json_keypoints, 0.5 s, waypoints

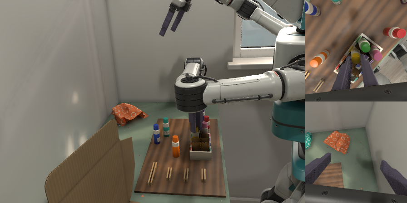R 641 -210 441, 50 0 -87, 0 -100 0, 128. L 409 90 99, -2 0 -100, -47 -88 1, 22. Base. Camera 95 1050 631, 43 -82 -37, -90 -44 -7
{"right": {"points": [581.9, -210.5, 544.9, 641.3, -136.2, 440.9, 641.5, -284.2, 440.6]}, "left": {"points": [411.6, 89.9, 219.3, 399.6, 71.3, 99.5, 419.2, 108.0, 99.1]}, "base": [0.0, 0.0, 0.000]}

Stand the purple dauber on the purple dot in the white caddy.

{"right": {"points": [582.0, -210.4, 545.2, 641.4, -136.2, 441.2, 641.6, -284.2, 440.9]}, "left": {"points": [410.0, 89.3, 235.0, 396.2, 64.8, 115.0, 422.6, 114.8, 115.1]}, "base": [-0.3, 0.0, 0.000]}
